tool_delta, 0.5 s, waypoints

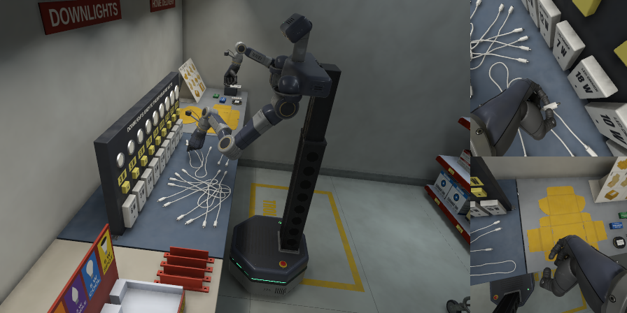R 21 548 1791, 23 82 -53, -65 53 54, 10, tips 17 29 106, 18 65 108, 6 43 75, -10 41 66, -21 39 59. L -193 794 1429, -35 78 53, 19 -49 85, 1, tips 18 -35 106, 19 -57 107, 7 -45 63, -10 -43 55, -22 -42 50. Base. Camera 850, 4 50 86, 100 -8 0

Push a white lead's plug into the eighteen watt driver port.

R500500500500500500499t500501500i499500500m500500500r499500500l500500500 L529479523501508485499t501491495i502510494m500500500r500500500l500500500
